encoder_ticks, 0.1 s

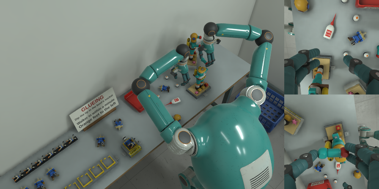R joints 147 82 -87 109 -61 100 63, 449 -221 239, 0 -1 -100, -100 6 0, 50, tips 0 -34 146, 12 32 147, -12 35 147. L joints 135 38 -72 93 -72 97 96, 449 -43 180, 0 0 -100, 99 16 0, 44, tips 0 31 146, 12 -30 147, -12 -30 147. Torso joints 338. Base. Camera -365 696 1475, 52 -31 -80, -54 -84 -3
3723,2976,1057,3284,1359,3189,2769,50,0,-34,146,12,32,147,-12,35,147,3587,2481,1230,3101,1233,3154,3136,44,0,31,146,12,-30,147,-12,-30,147,338,0,0,2048

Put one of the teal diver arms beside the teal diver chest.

3718,3016,1075,3333,1371,3197,2709,35,0,-23,144,12,24,146,-12,26,145,3587,2481,1230,3100,1233,3155,3136,44,0,31,146,12,-30,147,-12,-30,147,338,0,0,2048
